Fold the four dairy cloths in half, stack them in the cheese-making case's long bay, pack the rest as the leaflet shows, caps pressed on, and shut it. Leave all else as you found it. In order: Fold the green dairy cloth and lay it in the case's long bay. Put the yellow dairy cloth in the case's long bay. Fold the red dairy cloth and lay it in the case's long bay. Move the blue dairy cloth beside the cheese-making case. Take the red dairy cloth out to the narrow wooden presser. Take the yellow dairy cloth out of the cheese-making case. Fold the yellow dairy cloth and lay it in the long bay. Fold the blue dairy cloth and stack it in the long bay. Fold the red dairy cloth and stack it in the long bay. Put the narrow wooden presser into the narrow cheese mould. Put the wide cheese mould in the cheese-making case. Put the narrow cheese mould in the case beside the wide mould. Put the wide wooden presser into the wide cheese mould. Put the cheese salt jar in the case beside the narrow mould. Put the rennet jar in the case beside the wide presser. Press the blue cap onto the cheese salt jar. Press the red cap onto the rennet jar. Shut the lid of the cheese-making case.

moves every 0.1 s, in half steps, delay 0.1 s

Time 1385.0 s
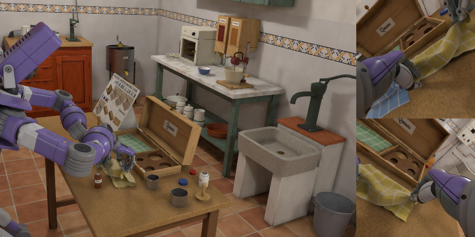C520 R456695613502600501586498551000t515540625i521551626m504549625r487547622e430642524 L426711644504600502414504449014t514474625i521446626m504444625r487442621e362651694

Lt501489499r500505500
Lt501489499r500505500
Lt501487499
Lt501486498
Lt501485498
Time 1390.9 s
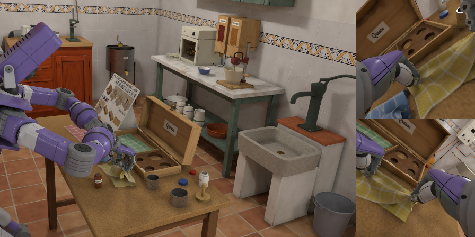C520 R456695613502600501586498551000t515540625i521551626m504549625r487547622e430642524 L441710651500600500410500456000t515463625i521449626m503446626r487444621e365647693

Lr500505500
Lt501491499r500505500
Lt502489496i499504498r500505500
Lt503477491i498511495m500508496
Lt505465484i498519491m501513493
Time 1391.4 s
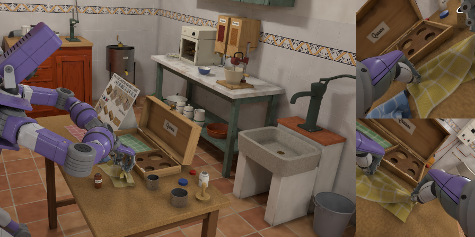C520 R456695613502600500586498551000t515540625i521551626m504549625r487547622e430642524 L441710651500600500410501456000t514460626i521451625m504449627r488451622e365647693

Lt505463483i498521490m501514493
Lt506464483
hold
hold
hold
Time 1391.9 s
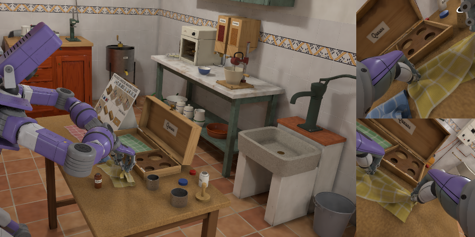C520 R456695613502600500586498551000t515540625i521551626m504549625r487547622e430642524 L441710651500600500410501456000t514454624i522451625m506453626r488453621e365647693

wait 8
L500498500
L499494498
L498486499
L498482499
L498480501
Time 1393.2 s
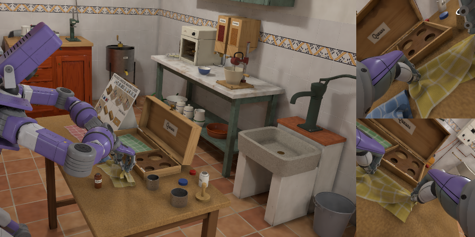C520 R456695613502600501586498551000t515540625i521551626m504549625r487547622e430642524 L441708651500600500410501456000t515454624i522450626m506453626r488453622e365647693

L498480501
L498480499
L498482499
L500486500
L500492500
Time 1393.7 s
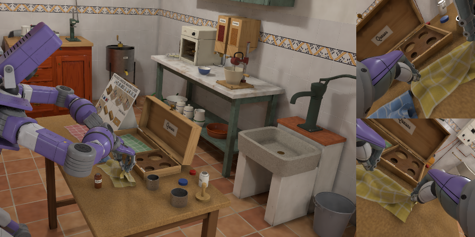C520 R456695613502600501586498551000t515540625i521551626m504549625r487547622e430642524 L440703650500600500410501456000t515454624i522450626m506453626r488453622e365644694

L500496500t500503500i499500500m498497499r500496500
hold
hold
Lt500498499i499503499m499499500
Lt501494498i499504499
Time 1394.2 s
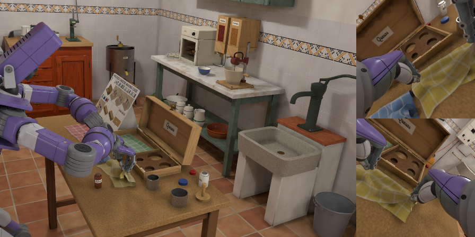C520 R456695613502600500586498551000t515540625i521551626m504549625r487547622e430642524 L440702650500600500410500456000t514457625i521449626m504450625r488449622e365644694

Lt501498499i500502499
Lt501498499i500501499
hold
Lt501498499i500499500
hold
hold
Lt501497499
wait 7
Li501498501
Lt501497499
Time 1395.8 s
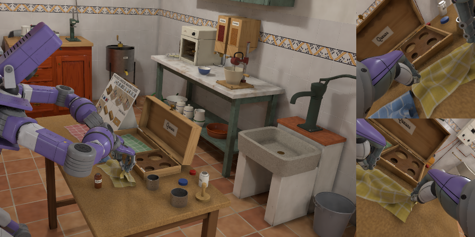C520 R456695613502600500586498551000t515540625i521551626m504549625r487547622e430642524 L440702650500600500410500456000t513459624i521451625m504450625r488449622e365644694

Li501498500
hold
hold
hold
Lt501497499i500498500
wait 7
Lt500497499
hold
Li501498500
Lt501501499i501491502m500496500r499496501
L498502499t500514501i502483503m500486502r499485501
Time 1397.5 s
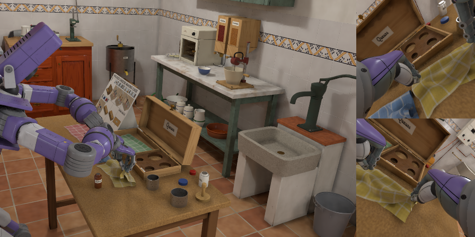C520 R456695613502600500586498551000t515540625i521551626m504549625r487547622e430642524 L440702650500600500410500456000t513459624i522451625m504450625r488449622e365644694

L498502499500498500500t500524500i502472502m500477501r500476500
L496502501t500525500i501475500m500476500
L496502501500498500500t501515499i499483498m500485499r501489499e502494499
L496502501500498500500i498492498r500493500
L498502499501498498500t501501500i498498499r500496500
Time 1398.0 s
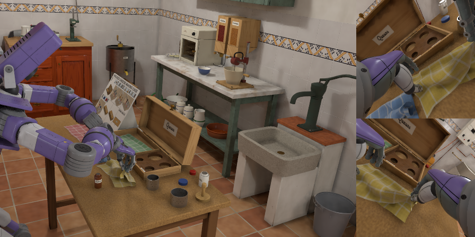C520 R456695613502600501586498551000t515540625i521551626m504549625r487547622e430642524 L439703651500600500411501455047t514484624i523422627m504423626r488425622e365644694

L496504499501496498500
hold
L496502501500498500500
L496502501500498500500t501499501
L496504501
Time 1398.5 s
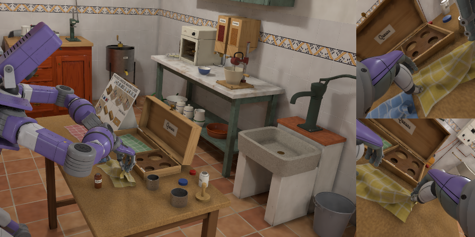C520 R456695613502600500586498551000t515540625i521551626m504549625r487547622e430642524 L439703651502600501412502453048t514485624i521422626m504423626r487422622e365644694

L498502499500498500500
hold
L500500500
hold
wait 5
L500504500
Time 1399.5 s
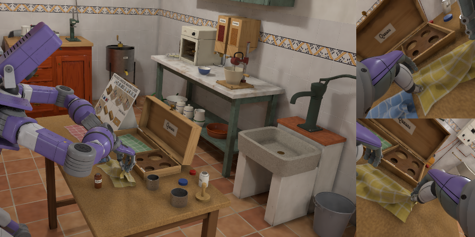C520 R456695613502600501586498551000t515540625i521551626m504549625r487547622e430642524 L438704651502600501413502452047t515484625i521422626m504423626r487422622e365645694

L500508500
L499514498
L499518498
L500520500
L501520502
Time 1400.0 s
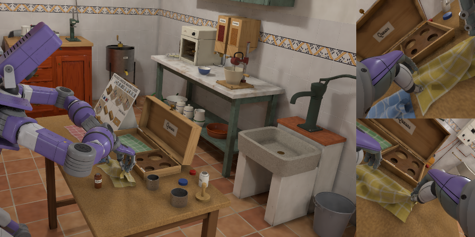C520 R456695613502600500586498551000t515540625i521551626m504549625r487547622e430642524 L438707650502600501412502452047t515484625i521422626m504423626r487422622e365646694

L500520500
L500518500
L500514500
L500508500
L498506501i500501500
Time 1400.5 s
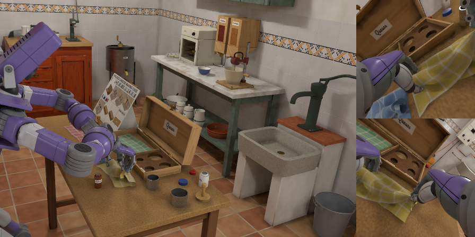C520 R456695613502600501586498551000t515540625i521551626m504549625r487547622e430642524 L438711651502600501413502452047t515484625i521422626m504423625r487422622e364649693

hold
Lt500500499m501499500
hold
Lt500497499i500504499m500503500r500503500
Lt500495500i500506499m500505500r500505500
L500504500500500500500r500505500
Li500504500m500505500r500505500
Lt500496500i500504500m500505500r500505500
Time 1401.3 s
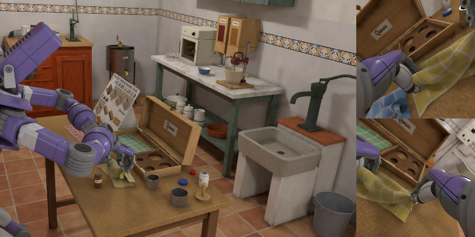C520 R456695613502600501586498551000t515540625i521551626m504549625r487547622e430642524 L438711651502600501413503452040t515482624i521428625m504426625r487426622e364649693

Lt500495500m500505500r500505500
L498506501i500504500m500505500r500506500
Lt500494500i500504500m500505500r500505500
Lm500505500r500506500
Lt500494500i500504500m500505500r500506500
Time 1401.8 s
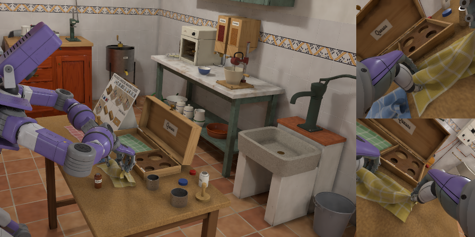C520 R456695613502600501586498551000t515540625i521551626m504549625r487547622e430642524 L438711650502600501412502452033t515481625i521433625m504431625r488435622e364649693

Lt500498500i500504500m500505500r500506500
Lm500505500r500506500
Li500504500m500506499r500506500
Li500504500r500506500
Li500504500m500505500r500506500
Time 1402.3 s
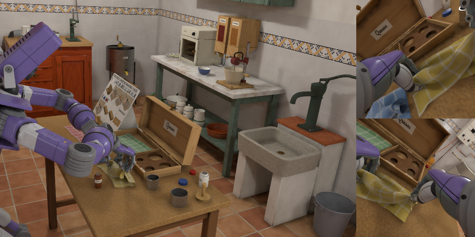C520 R456695613502600501586498551000t515540625i521551626m504549625r487547622e430642524 L438711650502600501412502452027t515481625i521439625m504438625r487444622e364649693

Li500504500m500504500r500506500
Li500505500m500504500r500506499
Li500505500m500505500r500505499
Li500505500m500504500
Li500506500m500504501
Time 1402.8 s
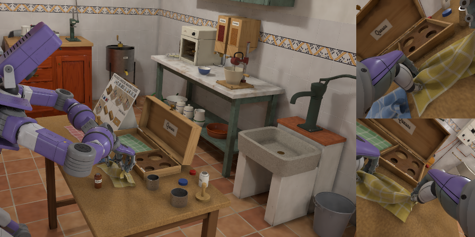C520 R456695613502600501586498551000t515540625i521551626m504549625r487547622e430642524 L438711650502600501412502452021t515480625i521445626m504444625r487452621e364649693

Li500506499m500505500
Li500507498m500505500
Lt501492499i499503499m500501499
Lt502480496i499507497m500504498
Lt503469491i498514494m501507496
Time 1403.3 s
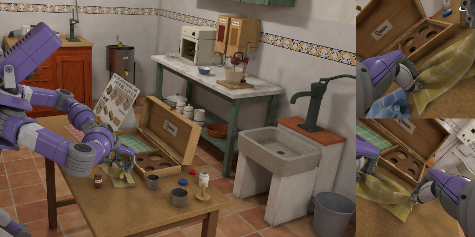C520 R456695613502600501586498551000t515540625i521551626m504549625r487547622e430642524 L439711651503600501412503452012t515476625i521451625m504448625r487453621e364649693

Lt503466487i498518491m501510495
hold
Lt503471488i498518491m500509496
Li498519491
Lt503471488m500510496
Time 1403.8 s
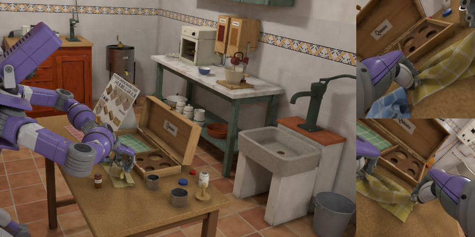C520 R456695613502600501586498551000t515540625i521551626m504549625r487547622e430642524 L438711651503600501413503452000t516467623i521452625m504451624r487453621e364649693

Lt503470487
Lt503469487m502511496
hold
Lt504468486m503510495
hold
hold
Lm503510495
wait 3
L498502499
L498496499
L498488499
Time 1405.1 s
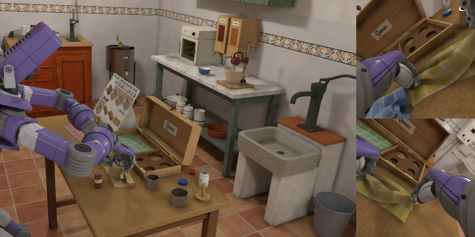C520 R456695613502600501586498551000t515540625i521551626m504549625r487547622e430642524 L438711651502600501413503452000t515468624i521453625m502452625r487453621e364649693

L498478501e503482503
L498474501
L500474500
L500474500
L500472500
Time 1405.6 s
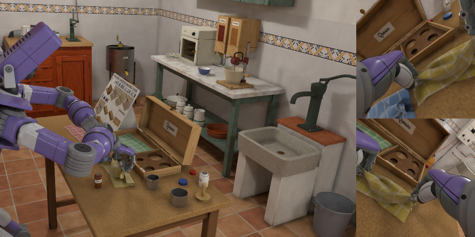C520 R456695613502600501586498551000t515540625i521551626m504549625r487547622e430642524 L438706650502600501413502452000t515468624i521453625m502453625r487453621e365646694

L498476499
L499482498
L500486500
L500490500
hold
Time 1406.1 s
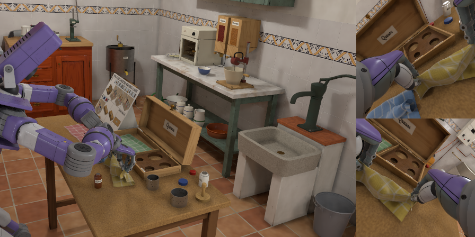C520 R456695613502600501586498551000t515540625i521551626m504549625r487547622e430642524 L438700650502600501413502452000t515468624i521453625m502453625r487453621e365643695

hold
hold
hold
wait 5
Lt502477491i499509495m502502497r499493502
Lt500497499i501487502m500486501r499483502
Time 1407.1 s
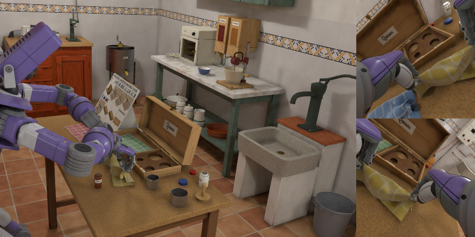C520 R456695613502600501586498551000t515540625i521551626m504549625r487547622e430642524 L438699650502600501413502452000t515468624i521453625m502453625r487453621e365643695

Lt500514501i500472502m500471502r499473501
Lt499519501i500474500m501477500r501474500
Lt499519501i499483499m502487498r501485499
Lt500508500i500492498m501493498r501494499
Li500496500
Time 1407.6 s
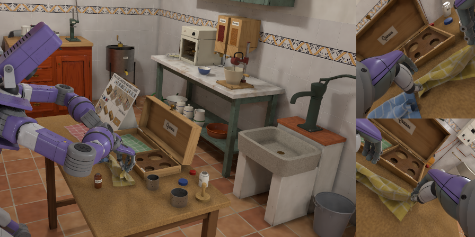C520 R456695613502600501586498551000t515540625i521551626m504549625r487547622e430642524 L438699650502600501413502452042t515483624i521425625m504427625r487423622e365643695

Li500498500
hold
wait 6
R500496500 L500490500
R500490500 L499482502
R498484499 L495472506
